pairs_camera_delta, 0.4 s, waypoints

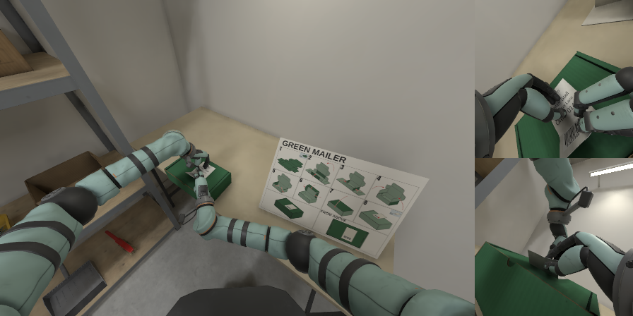R -165 81 643, -38 -22 90, 10 -97 -20, 0, tips 13 32 104, 18 46 105, 4 44 104. L -152 45 695, -7 76 64, -64 45 -61, 17, tips 13 -23 105, 17 -51 104, 4 -53 104. Base. Head -3 39. Camera 612, 1 -71 -71

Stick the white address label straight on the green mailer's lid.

R: position x=+0 y=+0 z=+0 grip=+17 thumb thumb_x=+0 thumb_y=-10 thumb_z=+0 index index_x=+0 index_y=+8 index_z=+0 middle middle_x=+0 middle_y=+9 middle_z=+0 | L: position x=-2 y=+5 z=+4 rotation rx=-0.4 ry=-0.3 rz=+0.2 grip=+8 index index_x=+1 index_y=-11 index_z=+3 middle middle_x=-1 middle_y=-5 middle_z=+3 | base forward=+0 left=+0 turn_left=+0.0
